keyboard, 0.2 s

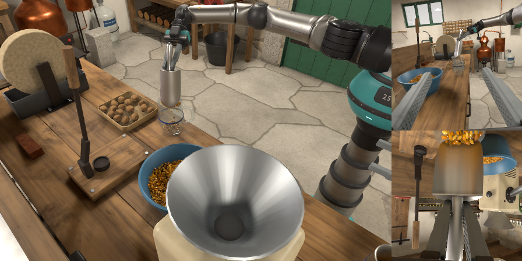R -96 454 831, -22 41 -88, 96 -5 -27, 17. L 424 483 444, -81 -7 58, 58 -1 81, 80. Camera 723, -1 67 74, 100 1 0

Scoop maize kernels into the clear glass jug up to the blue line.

R> d3 f1 w15 k7 e2 j1 x17
